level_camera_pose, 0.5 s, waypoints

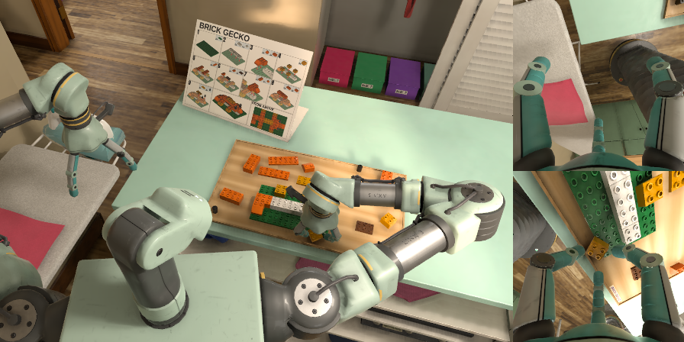R 174 905 575, 8 97 23, 94 -15 32, 47, tips 0 -32 147, 27 15 147, -27 16 147. L -370 735 635, 0 100 0, 100 0 7, 142, tips 0 82 147, 71 -41 147, -71 -41 147. Base. Camera 970, 1 76 65, 100 -2 0
R543726394508597523594485532047t500500500i500500500m500500500 L408684409500600500600500507142t500500500i500500500m500500500 B500500500

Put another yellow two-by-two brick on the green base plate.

R544733395511596524593481531048i501500500
